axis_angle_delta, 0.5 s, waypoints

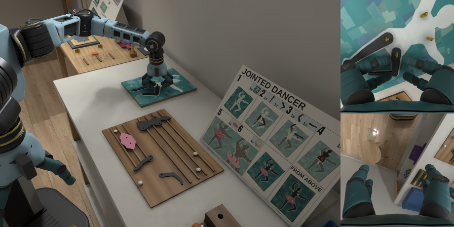R 562 -91 300, 0 0 -100, 0 100 0, 112, tips 19 -66 131, 19 66 131, -19 66 131, -19 -66 131. L 246 633 19, 3 3 -100, 77 63 4, 22, tips 19 19 109, 19 -19 108, -19 -19 108, -19 19 109. Base. Camera 918 -184 711, -47 63 -62, 80 61 2

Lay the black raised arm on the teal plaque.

right rotation: 0.71 -0.71 0.02 0.1
left position: 4.9 -5.1 4.7; rotation: -0.05 0.01 1.00 12.4; gripper: 2.3; thumb: 0.0 0.0 0.0; index: 0.0 0.0 0.1; middle: 0.0 0.0 0.0; ring: 0.0 0.0 0.0
base: 0.0 0.0 0.0
